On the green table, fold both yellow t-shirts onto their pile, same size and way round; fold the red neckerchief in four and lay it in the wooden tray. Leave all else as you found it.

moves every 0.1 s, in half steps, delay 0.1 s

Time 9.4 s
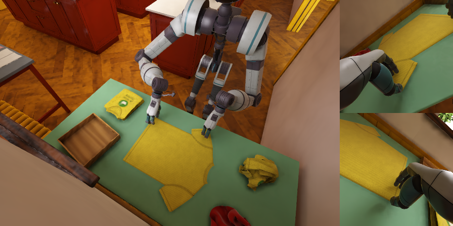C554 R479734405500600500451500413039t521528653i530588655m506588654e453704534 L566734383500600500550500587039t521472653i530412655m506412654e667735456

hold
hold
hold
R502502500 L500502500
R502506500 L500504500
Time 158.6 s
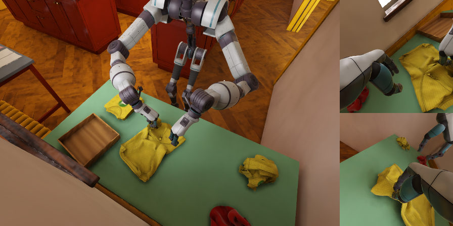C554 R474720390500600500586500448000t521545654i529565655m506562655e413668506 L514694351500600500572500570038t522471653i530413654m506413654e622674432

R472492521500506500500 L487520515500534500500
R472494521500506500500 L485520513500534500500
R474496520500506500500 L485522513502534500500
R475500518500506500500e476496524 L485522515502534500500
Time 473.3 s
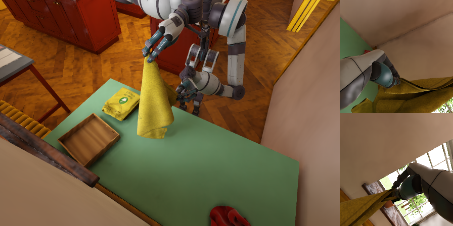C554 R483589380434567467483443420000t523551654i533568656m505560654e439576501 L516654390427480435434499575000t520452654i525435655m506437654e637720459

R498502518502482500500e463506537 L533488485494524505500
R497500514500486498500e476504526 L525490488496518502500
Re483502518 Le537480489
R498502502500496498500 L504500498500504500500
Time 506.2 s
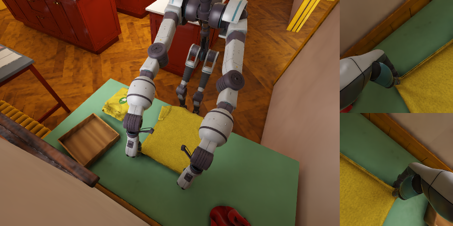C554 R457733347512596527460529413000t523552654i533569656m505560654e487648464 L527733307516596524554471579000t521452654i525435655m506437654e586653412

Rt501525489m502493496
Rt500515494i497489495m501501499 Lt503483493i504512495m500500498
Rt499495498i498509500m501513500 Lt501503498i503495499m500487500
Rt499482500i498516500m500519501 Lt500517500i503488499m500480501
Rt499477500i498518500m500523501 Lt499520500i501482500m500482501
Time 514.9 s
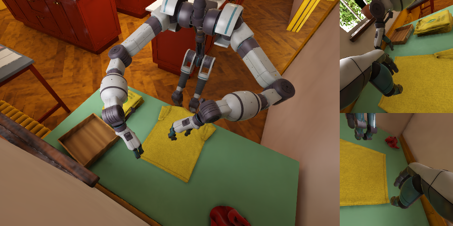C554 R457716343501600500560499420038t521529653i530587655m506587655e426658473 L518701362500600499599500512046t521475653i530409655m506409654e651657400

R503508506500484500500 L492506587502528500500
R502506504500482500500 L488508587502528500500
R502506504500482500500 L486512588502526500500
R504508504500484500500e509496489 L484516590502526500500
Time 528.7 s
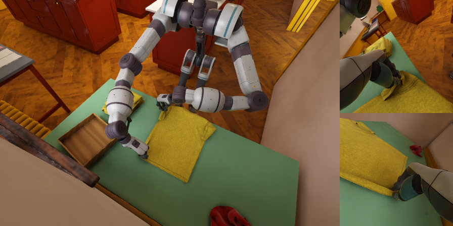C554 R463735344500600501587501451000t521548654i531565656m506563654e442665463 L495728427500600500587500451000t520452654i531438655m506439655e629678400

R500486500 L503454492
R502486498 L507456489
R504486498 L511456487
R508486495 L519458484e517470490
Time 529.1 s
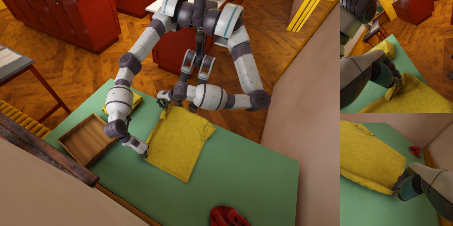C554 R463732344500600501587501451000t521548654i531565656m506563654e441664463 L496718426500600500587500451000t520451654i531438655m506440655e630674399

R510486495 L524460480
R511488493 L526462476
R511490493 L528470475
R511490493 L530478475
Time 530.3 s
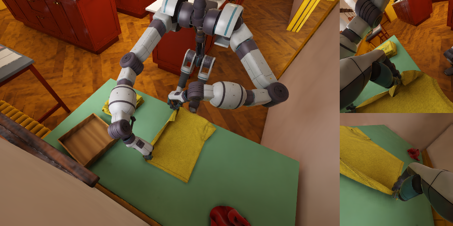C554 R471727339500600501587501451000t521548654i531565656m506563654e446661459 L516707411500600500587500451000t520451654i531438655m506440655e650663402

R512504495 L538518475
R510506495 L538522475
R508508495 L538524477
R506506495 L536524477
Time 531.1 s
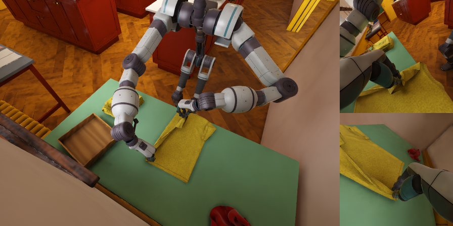C554 R474729338500600501587501451000t521548654i531565656m506563654e449662457 L531715401500600500587500451000t520451654i531438655m506440655e662660408

R506506497 L530532481
R506508497 L529536483
R504508498 L529536483
R504508498 L527538484
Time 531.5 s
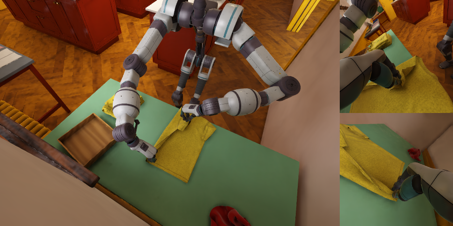C554 R476730337500600501587501451000t521548654i531565656m506563654e451662456 L537722398500600500587500451000t520451654i531438655m506440655e666660410

R504506498 L521532486
R502506498 L515524491
L508514495
R500502500
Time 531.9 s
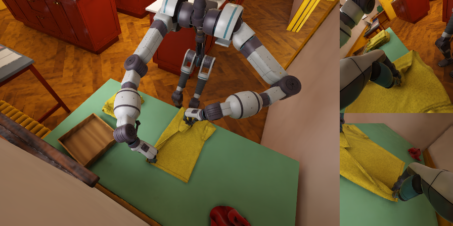C554 R476731336500600501587501451000t521548654i531565656m506563654e452662456 L541728395500600500587500451000t520451654i531438655m506440655e668661412

L500500500
hold
R500500500
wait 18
R500502500 L502506500
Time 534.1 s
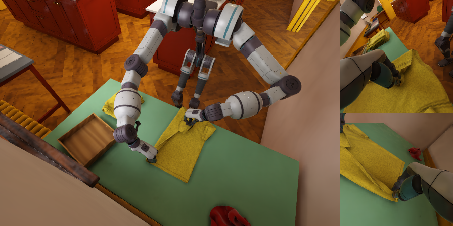C554 R476731336500600501587501451000t521548654i531565656m506563654e452662456 L541728395500600500587500451000t520451654i531438655m506440655e668661412

R500504500 L504510502
R502506498498500498500 L506514501e504494502
R502506498 L506512501
R502506498 L506512499
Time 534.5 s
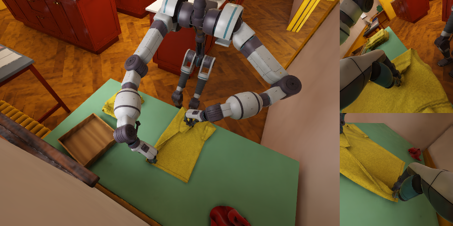C554 R476732336500600500587499451000t521548654i531565656m506563654e452663456 L542730395500600500587500451000t520451654i531438655m506440655e668660412

R502508500 L506514501500502500500
hold
L502502500
hold
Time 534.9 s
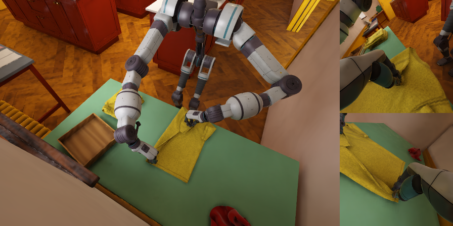C554 R477733336500600500587499451000t521548654i531565656m506563654e453663456 L543732395500600500587500450000t520451654i531438655m506440655e669661413

hold
Rt502520493i499487495m500497498 L502500498t503482493i498511495m501504497
R504502498t501507497i499499498m499506500 L504500498t502496497i498495501m500493499
Rt501491498i499513500m499516500 L506500497t502512499i499484500m500485500
R506500497t500485499i499517500m500517500 L506500497t502518500i499485499m500481500
R504500498t501482500i499519500m500515501 L506500497t502520501i499481499
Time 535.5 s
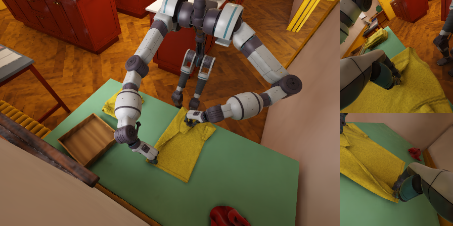C554 R477733336500600500587499451005t521546653i530571655m506573654e454663455 L543732395500600500587500450004t521454652i530430655m506430654e669660413

R504500498t500489501i500509499m500507501 L506500497t500510501i500489500m500489500
R504500498t500497500i500502499 L506500497i500494500m500495500
R504500498 L506500495
R506500497t500501500 L504500496t500499500
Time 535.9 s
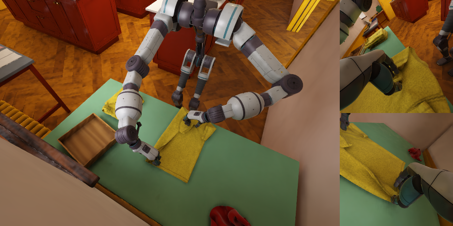C554 R478733335500600500587499451031t521532653i530584654m506583655e454663455 L544732395500600500587500450032t521469653i530416654m506416654e670660413

R504500498 L504502496
hold
L502500500
hold
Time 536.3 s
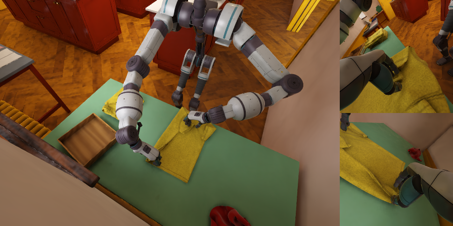C554 R479733335500600500587499451030t521533653i530583654m506583655e455663454 L545732394500600500587500450032t522468653i530416654m506416654e670660414

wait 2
R506502495 L506502497
R509502493 L511504493
R517502488 L521504488
R521502486 L527504486
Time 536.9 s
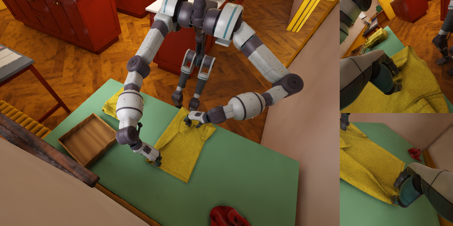C554 R480734334501600500587499451030t521533653i530583654m506583655e457663453 L547732393500600500587500450032t522468653i530416654m506416654e672659414

R525502486 L529502483500498500500
R525502486500500502500e525486482 L529502483
R527500486e525484482 L529500483
R527500484e530482479 L529500483
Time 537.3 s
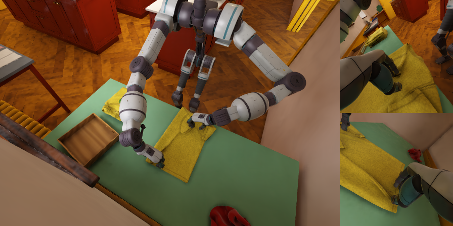C554 R485734331500600500587500451030t521533653i530583654m506583655e463660450 L552733390500600500587500451032t522468653i530416654m506416654e675657416

R531502483e536482479 L529500483
R530500481e540478476 L530500481
R530498481500500500500e542480478 L531498483
R527498486e542484480 L527496486
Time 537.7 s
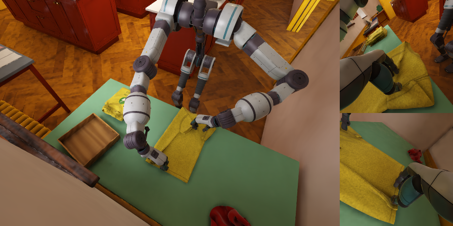C554 R490734328500600500587500451030t521533653i530583654m506583655e471656445 L558733386500600500587500451032t522468653i530416654m506416654e678654418

R521496490e531488485 L521494490
R513488491e517490492 L515488491500498500500
R510484495e500492498 L511484493
R508476497e486494501 L509478493500496500500
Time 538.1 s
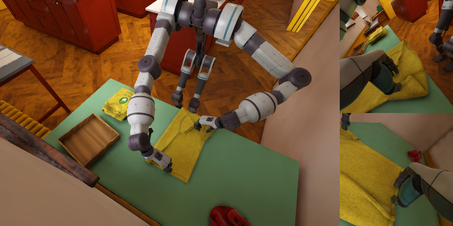C554 R494733326500600500587500451030t521533653i530583654m506583655e475654443 L562731384500600500588500452032t522468653i530416654m506416654e680652419

R508464497 L507470493
R506462499 L506468495500496500500
R504466500 L502472496
R502472500 L500478498
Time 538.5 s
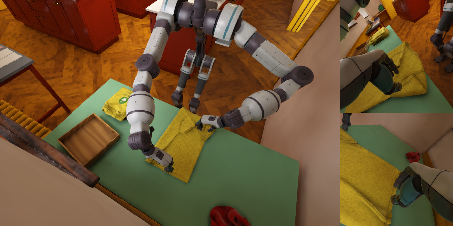C554 R496726325500600500587500451030t521533653i530583654m506583655e470652444 L564726383500600500589500454032t522468653i530416654m506416654e682649420

L500488498
R500494500
hold
L500500500
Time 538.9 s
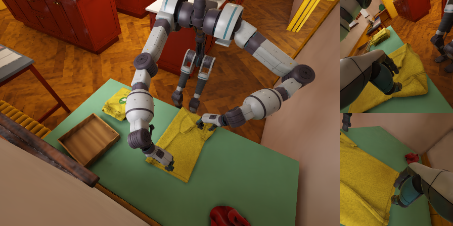C554 R496723325500600500587500451030t521533653i530583654m506583655e469652445 L564723383500600500589500454032t522468653i530416654m506416654e682649420

hold
R497496508t500497500i500503500m500504500 L501496494
R492492523e442500523 L506492481
R486486543t500497500i500503500m500503500e403502543 L509484463
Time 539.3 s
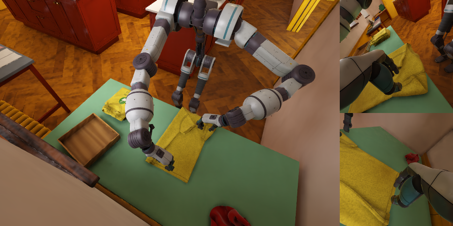C554 R496723327500600500587500451034t521531653i530585654m506586655e464652446 L564723381500600500589500454032t522468653i530416654m506416654e682649420

R480478566 L511476447
R481476578 L513472439
R487476581 L510474435
R501480576 L503480438
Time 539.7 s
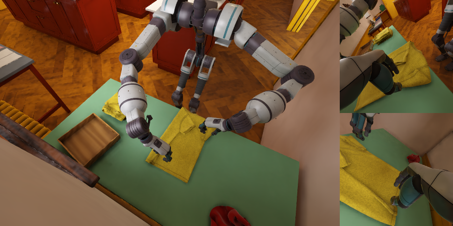C554 R492718341499600499587500451037t521530653i530586654m506587655e442653458 L567718370500600500589500454032t522468653i530416654m506416654e679649417

R512484573e430496550 L495486440e470508475
R522488568e444494543 L487490443e466508473
R532490565e453494538 L479494446
R540494569e461500536 L473498448
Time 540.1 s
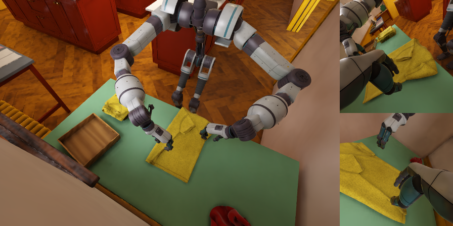C554 R496715354499600499587500451037t521530653i530586654m506587655e429652468 L564715358499600500589501454032t522468653i530416654m506416654e672652412

R544494570502500498500e465498533 L471498446
R546492572e467498533 L471496444
R548494572e472498529 L471496442
R550498572e476498524 L471498444
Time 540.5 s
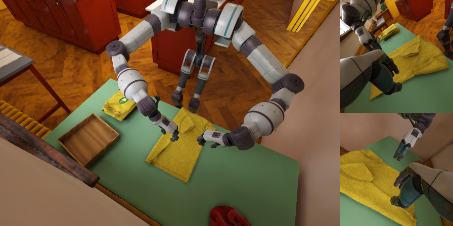C554 R505714369499600500587500450037t521530653i530586654m506587655e422651474 L559715347500600501589501454032t522468653i530416654m506416654e662655406

R550496568e480496522 L471498442
R552498564e483498518 L471500446
R549498560e487498513 L471500446
R547498554e491500509 L472500450
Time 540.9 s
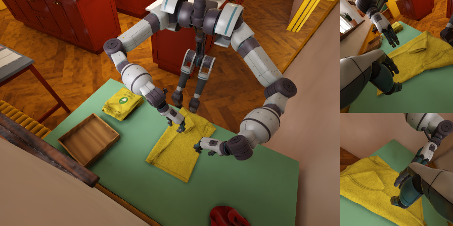C554 R515714382500600500587500450037t521530653i530586654m506587655e419650478 L553715336500600500589500454032t522468653i530416654m506416654e651657400

R544498548e496500504 L472498450
R546502540e502502500 L472500454
R549504534e507502491 L470504456
R558506525 L468508459
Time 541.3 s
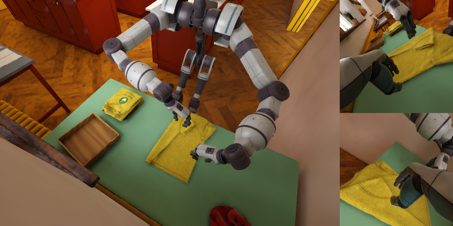C554 R524714390500600500587500450037t521530653i530586654m506587655e419650478 L547715327500600500589500454032t522468653i530416654m506416654e640658395

R566510518 L469510463500502500500
R573510512 L465510463
R577514507 L463514465498502500500
R583516503e549512460 L461518469
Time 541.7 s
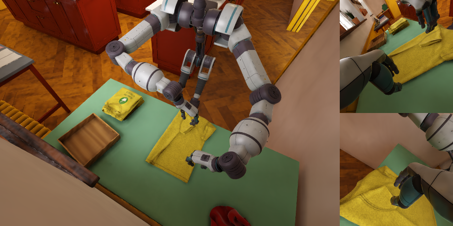C554 R538716393500600500587500450037t521530653i530586654m506587655e425653472 L540717320499600501588501453032t522468653i530416654m506416654e627659392

R586518496e554512455 L461516471498502498500
R589518490e560514453 L462518473
R593524488e568522452 L460526475
R583520483e565518458 L464520477498502500500
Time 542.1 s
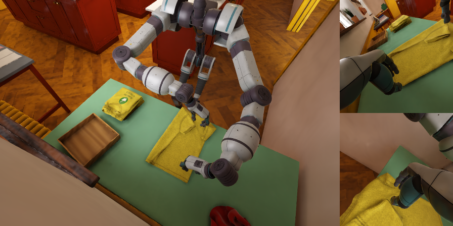C554 R556720392500600500587500450037t521530653i530586654m506587655e437656463 L533721314500600501588500452032t522468653i530416654m506416654e614659389

R567514484e553512467 L470514483
R541510488 L483510491
R520506496 L490504497
hold
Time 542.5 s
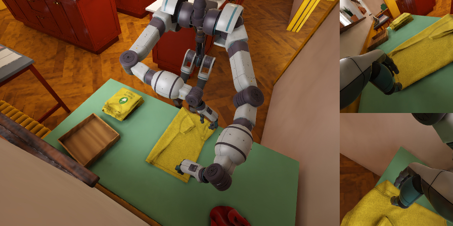C554 R566722389500600500587500450037t521530653i530586654m506587655e445657458 L528723312500600500587500451032t522468653i530416654m506416654e606658388

hold
hold
R504506500 L498506498
R508512499 L496512496
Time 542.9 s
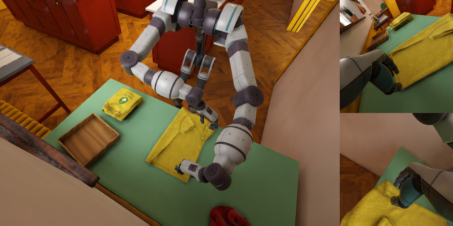C554 R566722389500600500587500450037t521530653i530586654m506587655e445658458 L528723312500600500587500451032t522468653i530416654m506416654e606658388

R512522499 L492520495
R512528497 L490524495
R510532497 L492526497
R506532497 L496528498
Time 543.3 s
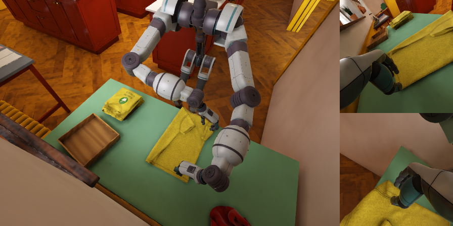C554 R568728389500600500587500450037t521530653i530586654m506587655e448661458 L526728311500600500587500451032t522468653i530416654m506416654e602660389

R502534500 L498528500
R502534500 L498530500
R500528500 L500524500
R500520500 L500518500
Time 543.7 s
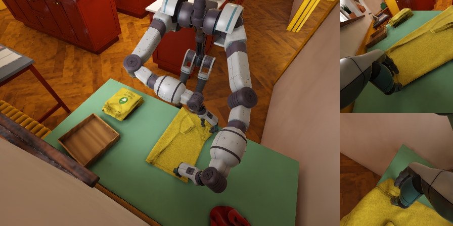C554 R569734389500600500587500451037t521530653i530586654m506587655e449665458 L526733311500600500587500451032t522468653i530416654m506416654e599661389

R500510500e500500500 L502510500
hold
hold
hold
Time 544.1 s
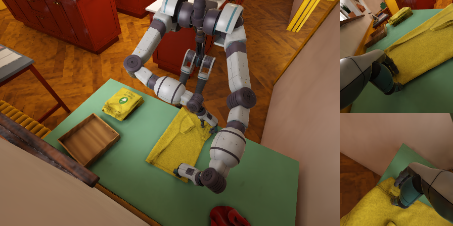C554 R569735389500600500587500450037t521530653i530586654m506587655e449665458 L526734311500600500587500451032t522468653i530416654m506416654e599662389

R500502500
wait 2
L500502500
L500504500
L500506500
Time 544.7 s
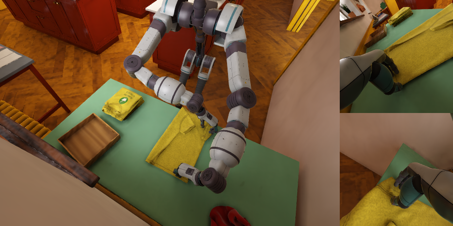C554 R569735389500600500587500450037t521530653i530586654m506587655e449665458 L526735311500600500587500451032t522468653i530416654m506416654e599662389

L500506500
L500506500
L500506500
L500506500
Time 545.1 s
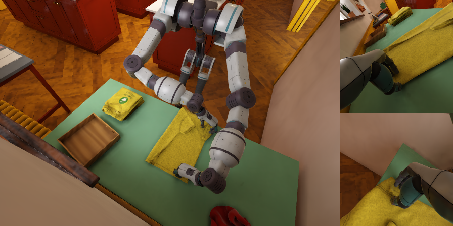C554 R569735389500600500587500450037t521530653i530586654m506587655e449665458 L526736311500600500587500451032t522468653i530416654m506416654e598662390

L500508500m500499500
L500508500
hold
Lt500501500i500499501
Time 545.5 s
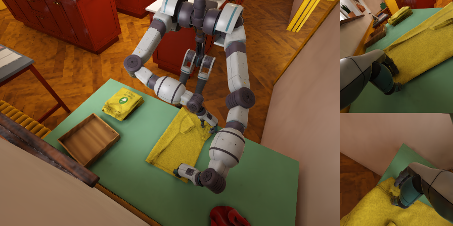C554 R569735389500600500587500450037t521530653i530586654m506587655e449665458 L526736311499600500587501451032t521469653i530416655m506416654e598663390

hold
Lm500499501
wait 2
L500508500t500496500i500503500m500503500
L498506500t500494500i500505500m500505500
L496506502i500505500m500505500
L496506502t500495500i500505500m500505500
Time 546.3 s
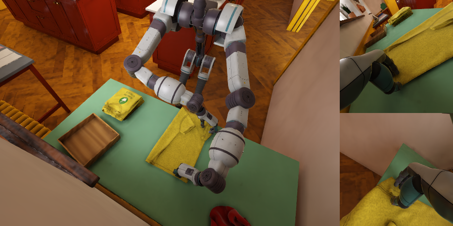C554 R569735389500600500587500450037t521530653i530586654m506587655e449665458 L525736311499600500587501451024t522464653i530420655m506420655e598663390

L496506502t500495500i500505500m500505500
L496508500t500495500i500505500m500505500
L496508502t500495500i500506500m500505500
L496506502t500495500i500506500m500505500
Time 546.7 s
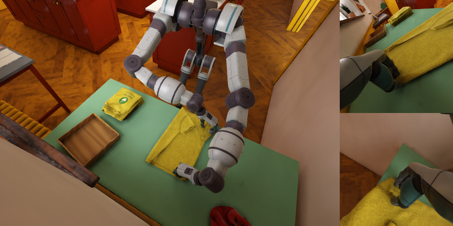C554 R569735389500600500587500450037t521530653i530586654m506587655e449665458 L524736312499600500587501451013t522459654i530426655m506426654e598663390

L496506500t500495500i500506500m500505500
L496508500t500495500i500506500m500505500
L496508502t500494500i500506500m500505500
L496506502t500494500i500506500m500505500
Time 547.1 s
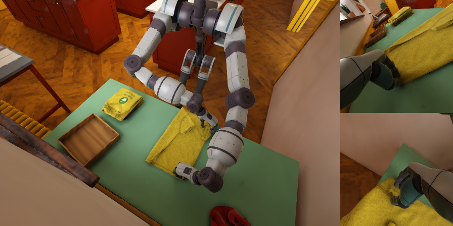C554 R569735389500600500587500450037t521530653i530586654m506587655e449665458 L523736312499600500587500451001t522454654i530433655m506432655e598663390

Lt500494499i500506499m500505500
Lt500492499i500505499m500506500
L500508500t500492498m500501499
Lt501485495i499509497m500503498
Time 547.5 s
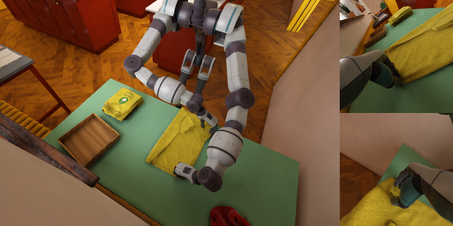C554 R569735389500600500587500450037t521530653i530586654m506587655e449665458 L523736312500600500587500451000t522453655i530435655m506437655e598663390

Lt501477492i499515494m501505497
L500506500t502475491i499516494m501506497
hold
Lm500506497
hold
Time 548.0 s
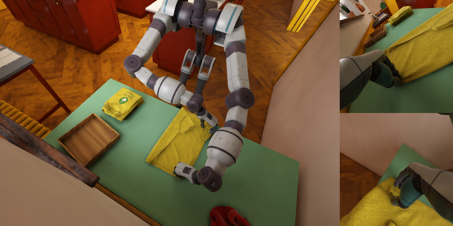C554 R569735389500600500587500450037t521530653i530586654m506587655e449665458 L523736313500600500587500451000t521451654i530439654m506436654e598663390

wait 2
R502500498t500505500i500497500m500496500
R504500496t500506500i500496500m500494500
R506500495t500506500i500496500
R506502495t500505500i500495500m500494500
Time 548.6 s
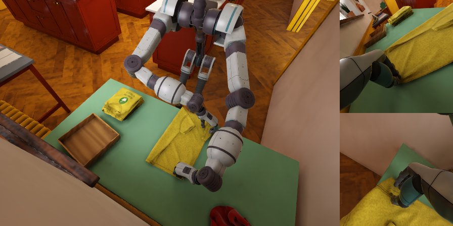C554 R569735388500600500587500450029t521534653i530583654m506582655e450665458 L523736313500600500587500451000t521451654i530439654m505437654e598663390

R508502497t500504500i500496500m500494500
R508502497t500504500i500495500m500494500
R506500495t500504500i500495500m500494500
R506500495t500504500i500495500m500494500
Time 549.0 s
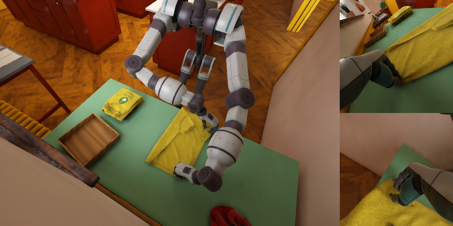C554 R571735388500600500587500450017t522539653i530578654m506576655e451665457 L523736313500600500587500451000t521451654i530439654m505437654e598663390

R506500495t500505500i500495500m500494500
R506502495t500505500i500495500m500494499
R504502496t500505500i500495500m500494499
R504502496t500505500i500495500m500494500
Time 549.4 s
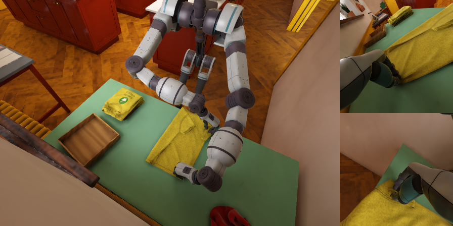C554 R572735387500600500587500450005t522544653i530572655m506568655e452665457 L523736313500600500587500451000t521451654i530439654m505437654e598663390

R504500498t500505500i500495500m500495500
Rt500506500i500495500m500495500
Rt500506500i500494500
Rt500507499i500494499
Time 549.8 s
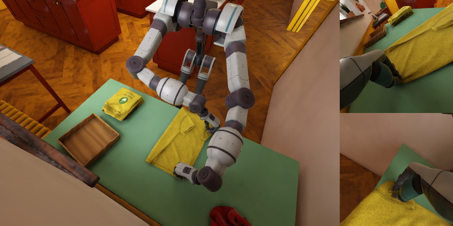C554 R572735387500600500587500450000t521548654i530567655m505562655e453665456 L523736313500600500587500451000t521451654i530439654m505437654e598663390

Rt500507498i500496498m500498499
Rt501515495i500491496m501495498
Rt502522493i499486495m501493497
Rt503523491i499485494m501493496
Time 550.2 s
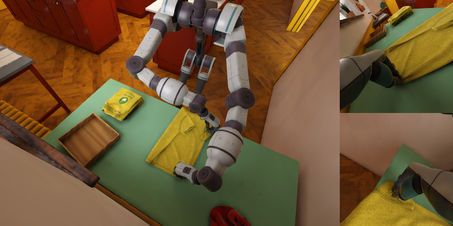C554 R572735387500600500587500450000t521550654i530566655m506561655e453665456 L523736313500600500587500451000t521451654i530439654m505437654e598663390

hold
Ri499486494
hold
hold
R504492496 L500502500
